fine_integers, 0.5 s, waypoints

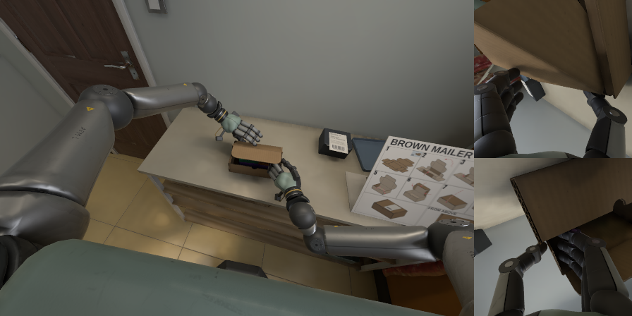R 563 -84 891, 95 29 -15, -24 93 28, 16, tips 0 -19 145, 23 15 147, 0 15 147, -23 15 146. L 652 49 897, -12 -77 -63, 48 51 -72, 102, tips 0 61 145, 23 -60 146, 0 -59 147, -23 -59 147. Base. Head 10 52. Camera 130 13 1444, 60 11 -79, 17 -99 0
56347,-8381,89135,-74,17364,4302,1612,0,-1861,14474,2303,1481,14683,0,1521,14714,-2303,1531,14639,65227,4946,89733,7670,26325,-13029,10179,0,6070,14497,2303,-5987,14566,0,-5879,14666,-2303,-5882,14651,0,0,0,1732,9092

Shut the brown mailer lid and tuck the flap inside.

49519,-10339,90242,592,18943,5722,1489,0,-1700,14469,2303,1413,14687,0,1534,14710,-2303,1595,14638,65151,4918,89795,7696,26312,-12997,10276,0,6147,14488,2303,-5867,14672,0,-5951,14655,-2303,-5952,14645,3,-4,4,1713,9107
